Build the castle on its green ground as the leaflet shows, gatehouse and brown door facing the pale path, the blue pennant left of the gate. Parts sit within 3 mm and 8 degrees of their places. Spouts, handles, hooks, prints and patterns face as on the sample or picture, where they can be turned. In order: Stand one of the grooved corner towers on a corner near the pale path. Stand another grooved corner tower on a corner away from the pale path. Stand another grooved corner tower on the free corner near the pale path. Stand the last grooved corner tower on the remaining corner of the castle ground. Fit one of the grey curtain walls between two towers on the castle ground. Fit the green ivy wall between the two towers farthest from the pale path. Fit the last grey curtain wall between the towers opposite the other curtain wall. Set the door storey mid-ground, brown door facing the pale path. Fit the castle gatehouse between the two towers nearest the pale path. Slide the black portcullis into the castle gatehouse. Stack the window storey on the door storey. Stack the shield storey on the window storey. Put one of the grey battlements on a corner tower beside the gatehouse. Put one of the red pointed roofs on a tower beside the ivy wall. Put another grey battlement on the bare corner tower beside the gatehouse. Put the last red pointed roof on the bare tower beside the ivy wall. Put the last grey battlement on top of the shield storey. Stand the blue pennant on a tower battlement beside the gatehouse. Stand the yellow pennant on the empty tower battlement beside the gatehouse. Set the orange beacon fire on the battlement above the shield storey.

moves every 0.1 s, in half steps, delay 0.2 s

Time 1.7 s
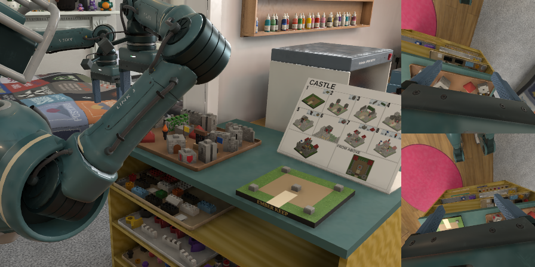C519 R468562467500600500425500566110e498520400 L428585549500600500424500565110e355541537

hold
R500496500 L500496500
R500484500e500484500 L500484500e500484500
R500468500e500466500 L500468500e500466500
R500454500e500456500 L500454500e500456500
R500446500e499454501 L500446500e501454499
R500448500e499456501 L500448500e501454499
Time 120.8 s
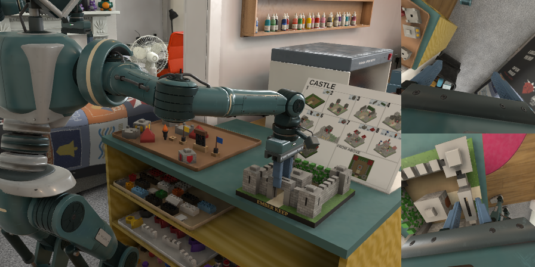C519 R554614479500600499431500427033e487551445 L375560652500600500407500537110e311516616

R467448555
R457460577
R450474587
R448488593e519500514
R447498595e526508519
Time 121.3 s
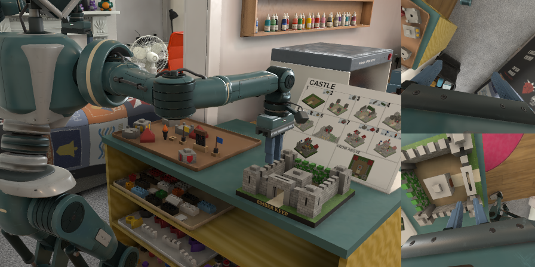C519 R546602492501600499431500427024e488549446 L375560652500600500407500537110e311516616

R445502596
R445504594
R445504594
R447502595
R447502595e549506552
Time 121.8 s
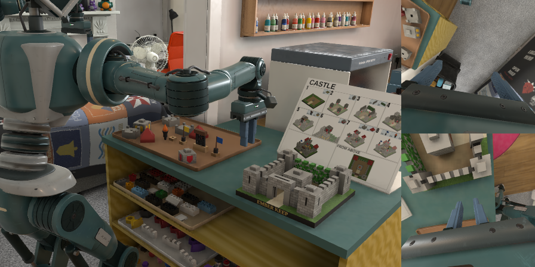C519 R532601517501600499431500427024e497549453 L375560652500600500407500537110e311516616

R445504596e552508565
R447504595e552506572
R447504595e549504579
R445504594
R445502594
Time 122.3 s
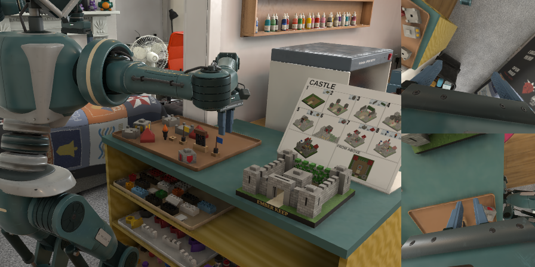C519 R518602543501600499431500427024e510550471 L375560652500600500407500537110e311516616

R449504589
R452510584
R463518569
R471526551
R482528532
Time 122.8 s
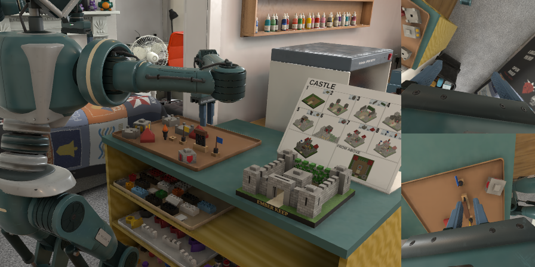C519 R505604566501600499431500427024e519552495 L375560652500600500407500537110e311516616

R492522514
R498512503
R500506500499498502500
hold
R500500500500500500500
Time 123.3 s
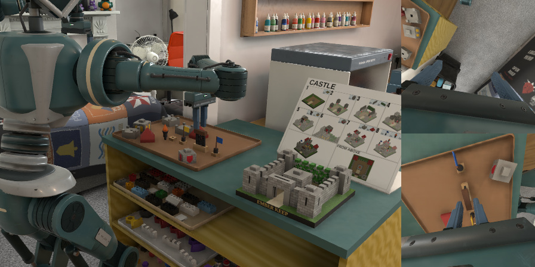C519 R502610572501600499432500427024e520553500 L375560652500600500407500537110e311516616

hold
hold
R503504500
R504510501500502500500
R503516502
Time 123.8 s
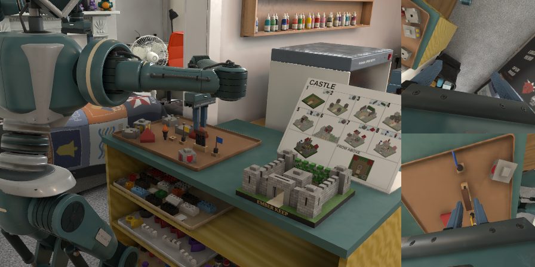C519 R502610572501600499432500427024e520553500 L375560652500600500407500537110e311516616

R502520501502502501500
R500518500
R500514500
R500510500
hold
